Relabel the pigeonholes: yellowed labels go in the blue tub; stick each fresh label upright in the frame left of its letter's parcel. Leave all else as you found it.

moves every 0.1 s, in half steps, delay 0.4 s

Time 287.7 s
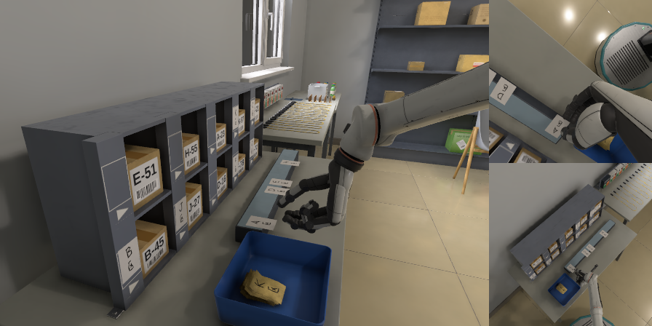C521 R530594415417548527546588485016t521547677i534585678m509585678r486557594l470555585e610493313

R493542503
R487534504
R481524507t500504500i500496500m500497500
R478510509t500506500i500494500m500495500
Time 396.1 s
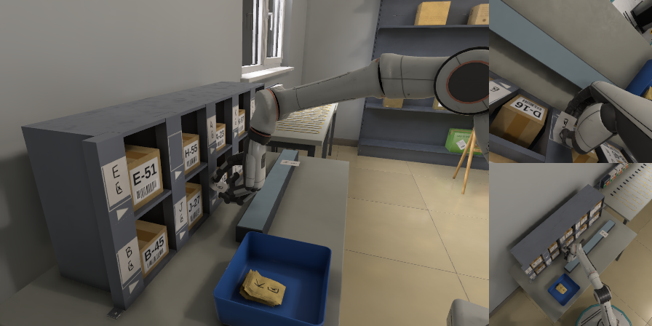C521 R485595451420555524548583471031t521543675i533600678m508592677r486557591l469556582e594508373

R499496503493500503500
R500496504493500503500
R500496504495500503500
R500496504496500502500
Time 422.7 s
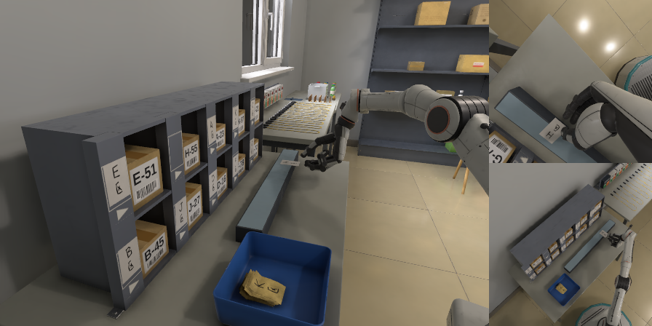C521 R565603528414548518547588490016t521547676i534585678m509585678r486557594l470555585e620534413

R490498503t500504500i500494500m500494500
R497496499t500504500i500494500m500494500
Rt500504500i500494499m500495499
Rt500504500i500496499
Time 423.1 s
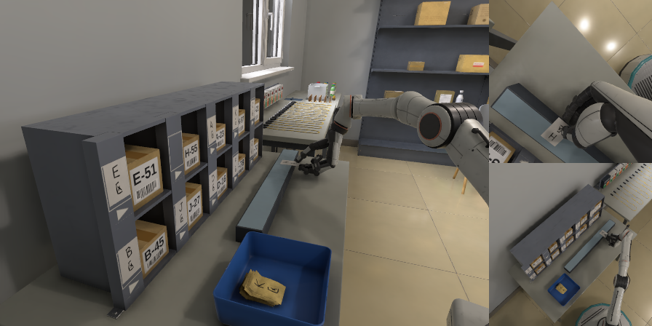C521 R560606530414549518547587490007t521552677i534580678m509580678r486557594l470555585e618538415

R499496498t500501499i499499499m500499499
R499494498r500500499l501500499
R499490498r500500498l501500498
R496486497
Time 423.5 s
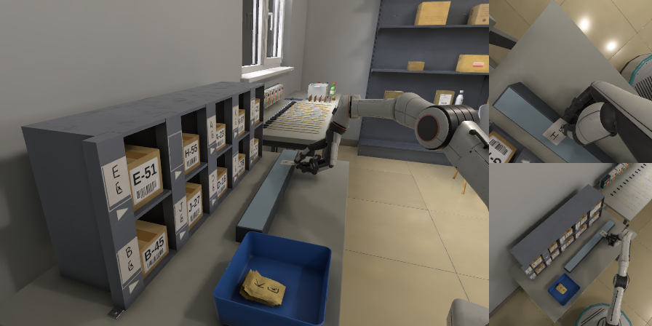C521 R559606530414548518547587490000t521555677i534575678m509574678r486557594l470555585e618538415

R495480498
R495478498
R496472500r500500499
R495466498
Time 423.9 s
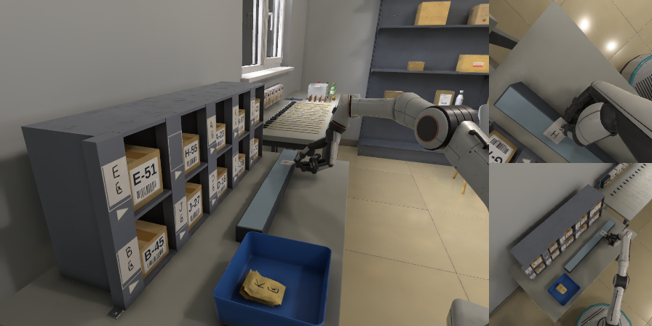C521 R559605530414549518547587490000t521555676i533575678m509574677r486557592l470555583e618538415

R496456495i500499500
R491450486
R480454467502500504500
R469462446501500506500
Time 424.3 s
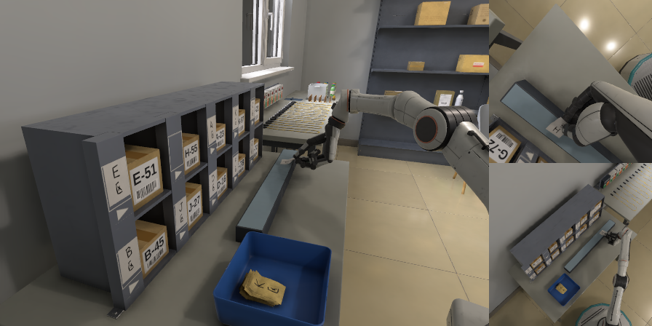C521 R557599530415549518548587490000t521555676i533575678m509574677r486557591l470555583e617539416

R462464430502500508500
R456464419503500512500
R453464412504500513500
R453466412503500512500
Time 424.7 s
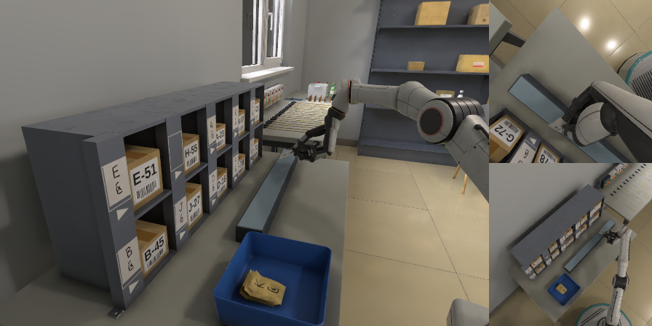C521 R553590524413546519545589490000t521555676i533574678m509574677r486557591l470555583e617529409

R452466410502500513500
R451466408502500513500
R452464410502498513500
R451466413504498513500
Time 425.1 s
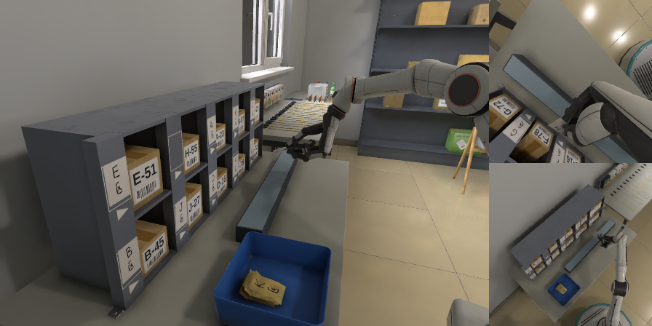C521 R543582506409537521536593493000t521555676i533574678m509574677r486557591l470555583e617511391

R451466413504500513500
R449464409502500514500
R453464412502498513500
R452466410502498514500
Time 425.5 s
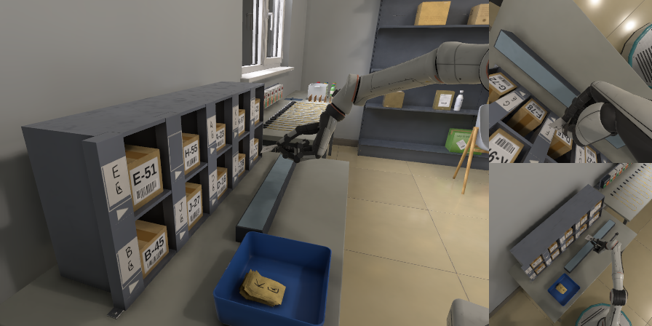C521 R532574486406526522526596496000t521555676i533574678m509574677r486557591l470555583e619500374

R450466411504498513500
R450466411504498513500
R451464413502498514500
R450464411502498514500
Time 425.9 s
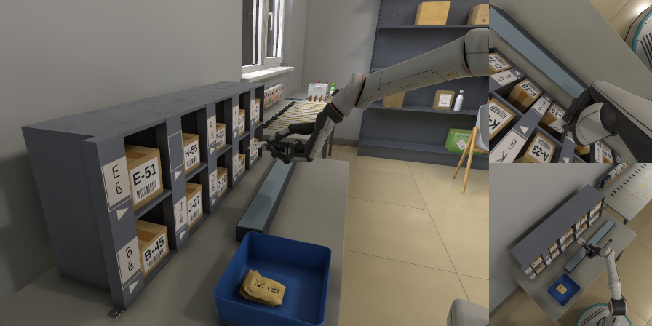C521 R521566466404515523515599498000t521555676i533574678m509574677r486557591l470555583e622494358

R449464409502500514500
R451466413504500513500
R450466411504498513500
R450466411502498514500
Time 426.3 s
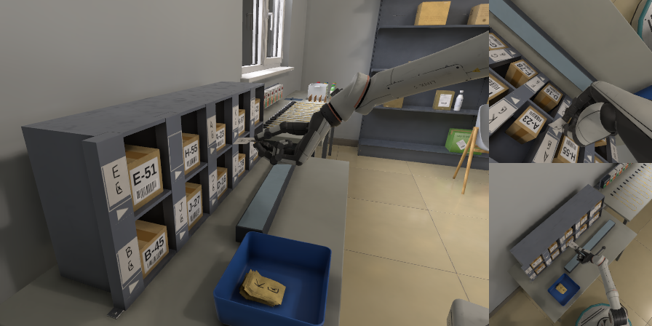C521 R510558446403504524505600501000t521555676i533574678m509574677r486557591l470555583e628492345

R449466413502498514500
R449466413504498513500
R453466416504498513500
R459470424503498512500
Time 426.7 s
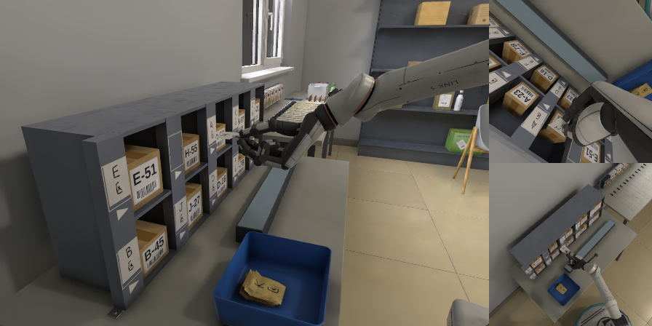C521 R499550426403493524494600503000t521555676i533574678m509574677r486557591l470555583e635492337

R466474439503498510500
R475482457502498508500
R486488476
R495494489501498502500
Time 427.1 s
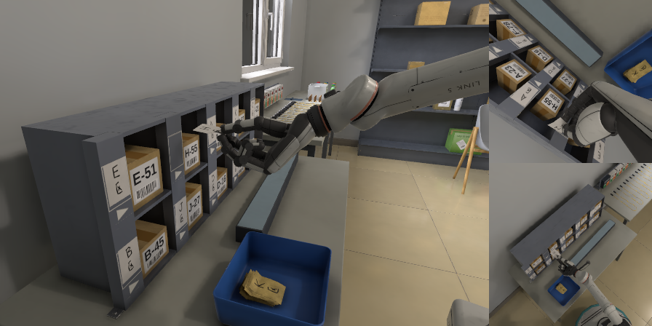C521 R489543408404483524484599506000t521555676i533574678m509574677r486557591l470555583e640492334

hold
hold
hold
hold
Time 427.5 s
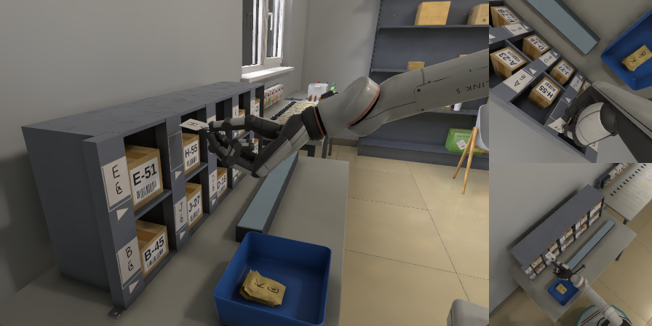C521 R486540401405479524481598507000t521555676i533574678m509574677r486557591l470555583e641492334

hold
R502500504
hold
hold
hold
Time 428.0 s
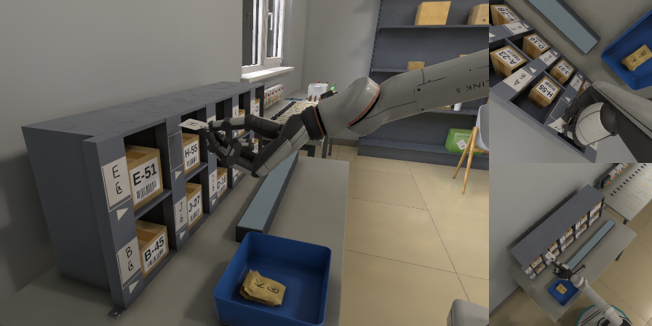C521 R486540401405479523480598507000t521555676i533574678m509574677r486557591l470555583e641492334

R498504501498500505500
R493508503495502509500
R492512506495502509500
R491514504496500511500
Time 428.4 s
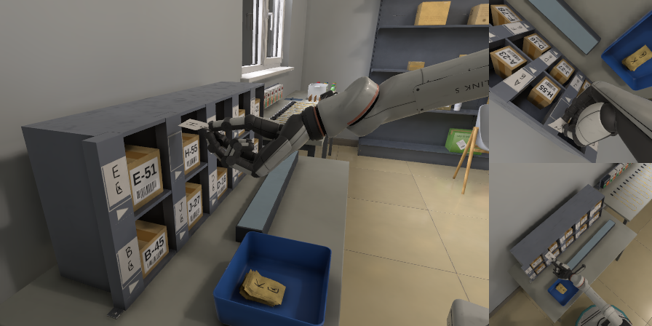C521 R486540402405479523480598507000t521555676i533574678m509574677r486557591l470555583e640492335

R490516507495502513500
R489522510
R490530507
R491532504497500495500
